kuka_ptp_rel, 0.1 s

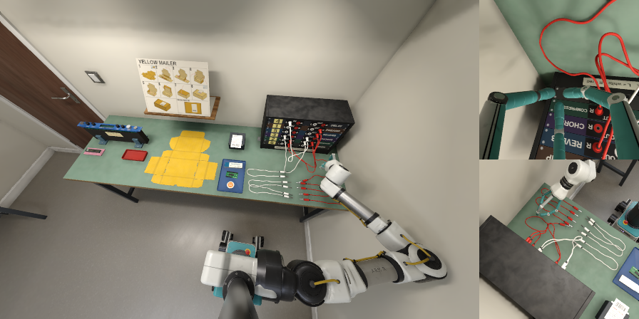R joints 93 79 -105 121 36 -64 3, 646 -469 992, 66 -27 -70, 50 85 15, 15, tips 0 -14 200, 12 7 199, -12 7 199. Torso joints 350. Base. Camera 75 0 1859, 50 9 -86, 16 -99 -1

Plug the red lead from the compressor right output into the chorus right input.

PTP_REL {A1 0.72, A2 0.04, A3 0.47, A4 0.02, A5 5.53, A6 -1.43, A7 -8.23}
GRIP(14.9)
